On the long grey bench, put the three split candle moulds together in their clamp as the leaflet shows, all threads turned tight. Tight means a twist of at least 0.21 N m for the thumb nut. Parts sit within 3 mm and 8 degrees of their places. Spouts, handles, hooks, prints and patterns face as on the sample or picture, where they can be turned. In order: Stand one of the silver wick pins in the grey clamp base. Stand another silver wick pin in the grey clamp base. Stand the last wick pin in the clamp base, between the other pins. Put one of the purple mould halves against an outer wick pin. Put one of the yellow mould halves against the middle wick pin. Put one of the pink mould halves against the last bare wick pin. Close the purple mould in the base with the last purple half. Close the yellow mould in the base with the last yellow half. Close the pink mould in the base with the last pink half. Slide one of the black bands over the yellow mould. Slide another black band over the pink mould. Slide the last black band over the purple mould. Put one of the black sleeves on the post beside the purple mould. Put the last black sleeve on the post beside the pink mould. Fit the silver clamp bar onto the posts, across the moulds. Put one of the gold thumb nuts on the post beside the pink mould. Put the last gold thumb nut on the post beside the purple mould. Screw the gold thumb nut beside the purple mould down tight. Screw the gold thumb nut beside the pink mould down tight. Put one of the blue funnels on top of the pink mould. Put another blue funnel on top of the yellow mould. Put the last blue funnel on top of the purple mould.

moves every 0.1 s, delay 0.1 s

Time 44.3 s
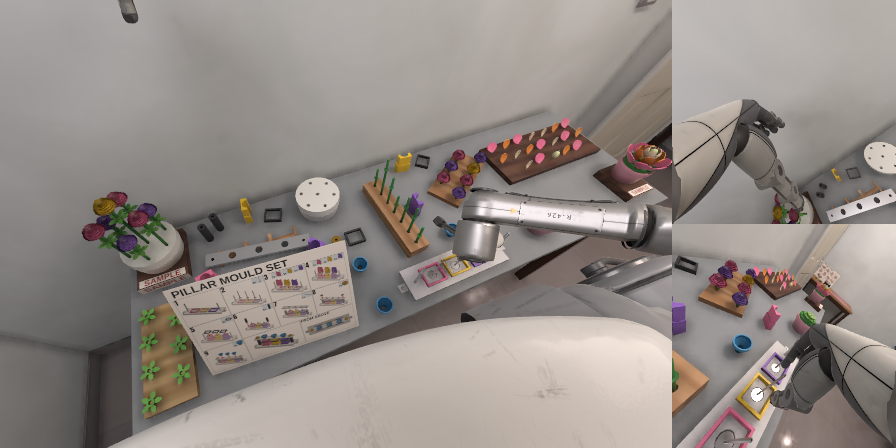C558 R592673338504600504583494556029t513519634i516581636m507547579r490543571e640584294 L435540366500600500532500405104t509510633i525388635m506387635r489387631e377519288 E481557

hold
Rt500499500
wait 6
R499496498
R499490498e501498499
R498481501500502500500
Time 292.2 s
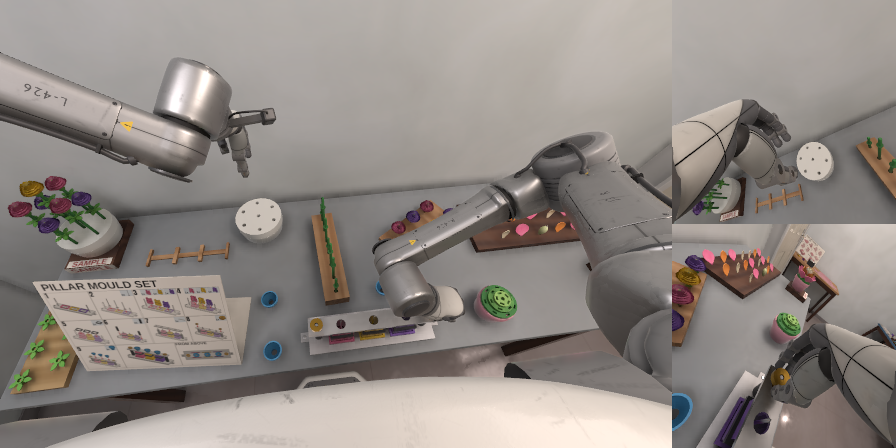C556 R559673304501600500600499502025t515529635i526571636m506571636r489544571e598584331 L452606362500600500528500404040t514477634i525421636m506421635r489457571e385515307 E494555

R500500499501555501500t501518494i499490497m500490497r500500497e530504481
R500500499501555500500t501519494i498489497r500500497
R500499500500555500500t502520494i498488497m500490497r500500497
R501499500500555501500t501520494r500500497
R501499499501555501500t501519494r500500497
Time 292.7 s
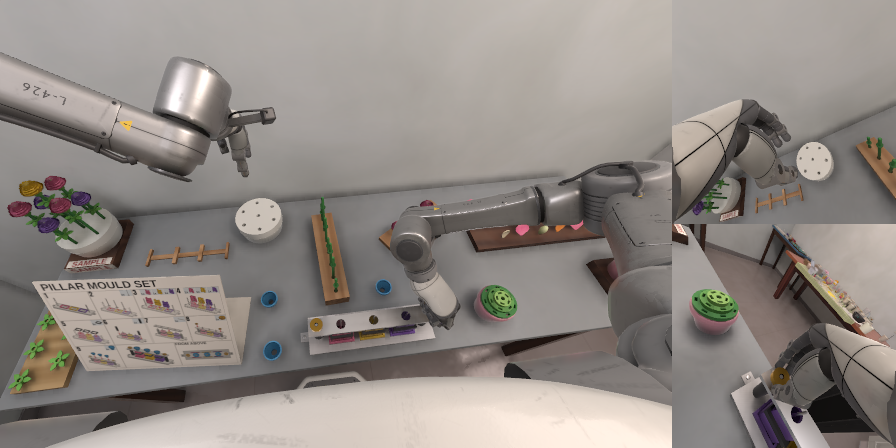C556 R559673304501600499553499415022t515531634i526569636m507568635r489544567e614587320 L452606362500600500528500404040t514477634i525421636m506421635r489457571e385515307 E494555

R501500499501555501500t501520494r500501497
R501500499501555501500t501520494r500501497
R501499499501555501500t501520494r500501497
R501500499501555500500t501520494r500501497
R501500498501555500500t501520494e531485459
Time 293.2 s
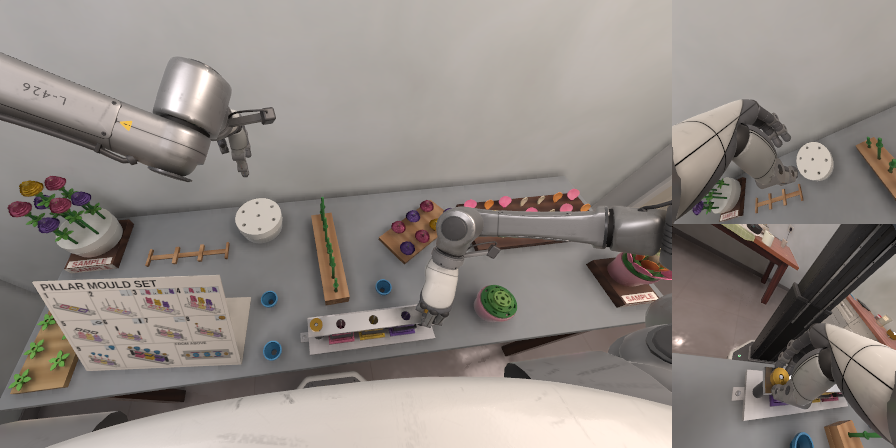C556 R558673304501600499455499411022t515530634i526569636m507568635r489545562e633586301 L452606362500600500528500404040t514477634i525421636m506421635r489457571e385515307 E494555

R501500498502555500500t501520494r500501498
R501500498502555500500t501520494r500501499
R501500498502554501500t501520494
R501500497501546501500t501520494
R501500497501537500500t501520494
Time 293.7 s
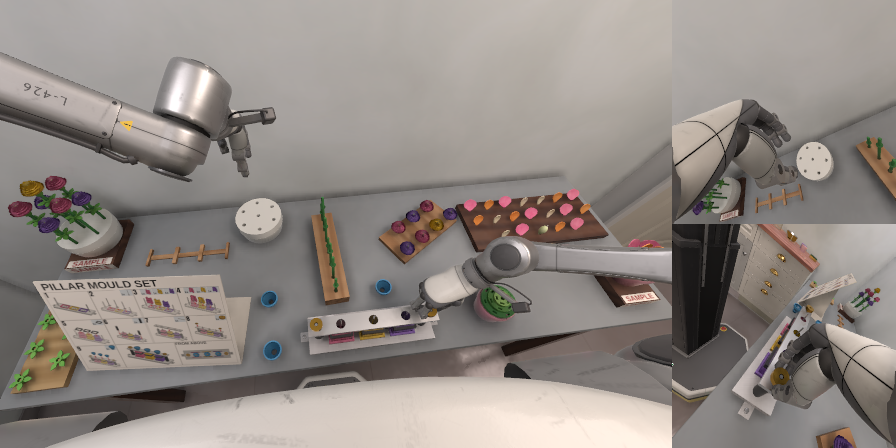C556 R559673305501600499400501490022t515530634i526569636m507568636r489546560e646577281 L452606363500600500528500404040t514477634i525421636m506421635r489457571e385515307 E494555

R500500497501533500500t501520494e505494488
R499499497501529500500t501520494e505507478
R499499497501524500500t501520494e505518468
R498500497501521500500t501520494i498489496e502532456
R497500497501520500500t501520494e495549437
